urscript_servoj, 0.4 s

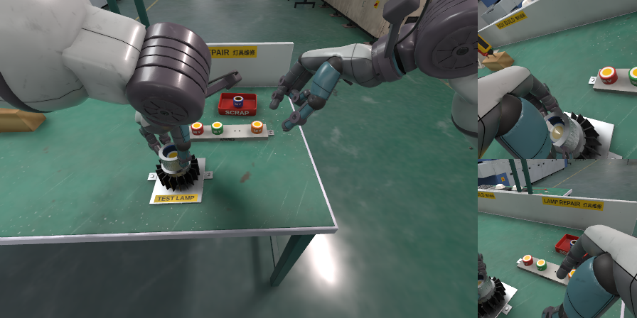R joints 81 61 -26 136 -103 72 -113, 592 -134 179, -8 58 -81, 99 13 -1, 31, tips 21 22 153, 21 94 155, 9 54 92. L joints 153 36 -113 135 75 -98 137, 586 105 90, 0 0 -100, -75 -66 0, 49, tips 22 -24 153, 30 -94 155, 5 -93 155. Torso joints 276. Camera 257 -9 422, 66 -7 -75, -10 -99 0
servoj([1.4101, 1.0658, -0.4614, 2.3755, -1.8054, 1.2544, -1.9681]) # right
rq_move(188) # right
set_thumb([0.021, 0.022, 0.153]) # right
set_index([0.021, 0.094, 0.155]) # right
set_middle([0.009, 0.054, 0.092]) # right
servoj([2.6664, 0.6223, -1.9701, 2.3514, 1.3134, -1.7072, 2.3939]) # left
rq_move(150) # left
set_thumb([0.022, -0.024, 0.153]) # left
set_index([0.030, -0.094, 0.155]) # left
set_middle([0.005, -0.093, 0.155]) # left
set_torso([0.276])

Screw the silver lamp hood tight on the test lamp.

servoj([1.4110, 1.0660, -0.4611, 2.3744, -1.8043, 1.2552, -1.9693]) # right
set_thumb([0.022, 0.023, 0.153]) # right
set_index([0.022, 0.093, 0.155]) # right
servoj([2.6968, 0.8903, -2.0222, 2.4477, 1.0460, -1.2207, 1.5624]) # left
rq_move(181) # left
set_thumb([0.024, -0.052, 0.146]) # left
set_index([0.030, -0.073, 0.151]) # left
set_middle([0.006, -0.081, 0.151]) # left
